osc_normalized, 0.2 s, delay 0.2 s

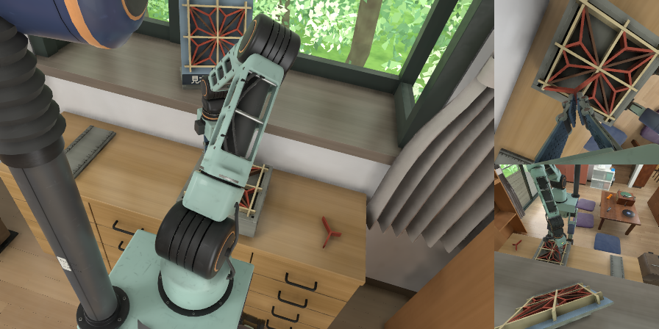R 509 142 152, -2 3 -100, -71 -71 -1, 5. Base. Camera -272 -111 934, 71 11 -69, 26 -96 12

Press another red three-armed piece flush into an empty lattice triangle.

[0.001, 0.002, -0.006, 0.000, 0.000, 0.000, 1.00, 0.000, 0.000, 0.000]
